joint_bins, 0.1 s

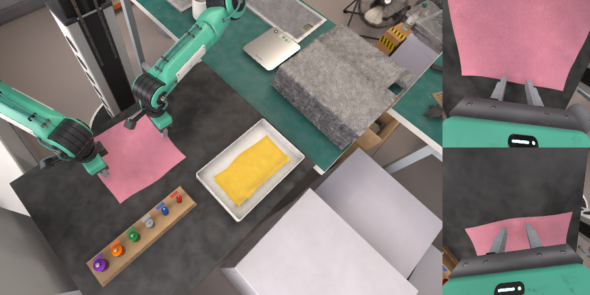R joints -13 23 -15 108 18 -89 113, 360 -278 27, 0 0 -100, -100 5 0, 41. L joints 31 10 -82 90 31 -85 -16, 367 -56 28, 1 0 -100, -100 6 -1, 41. Torso joints 865. Base. Camera 775 -247 819, -25 34 -90, 68 73 9

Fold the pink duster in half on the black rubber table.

128 127 128 126 128 130 128 96 128 128 128 126 128 130 127 95 128 128 128 128
